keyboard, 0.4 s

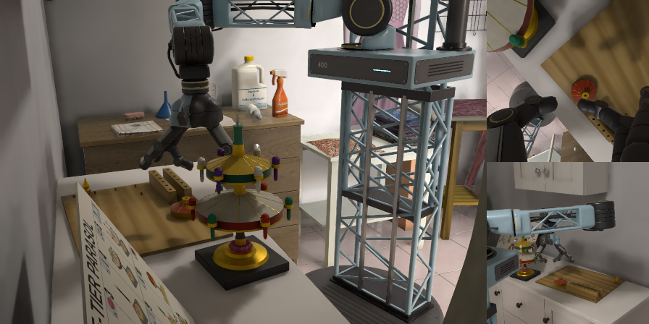R -106 342 1042, 1 100 -1, -96 1 27, 33, tips 0 -30 158, 30 125 157, 0 26 160, -30 125 157. Base. Camera 1283, -1 30 95, 100 2 0

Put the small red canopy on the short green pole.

> a36 f58 w37 q3
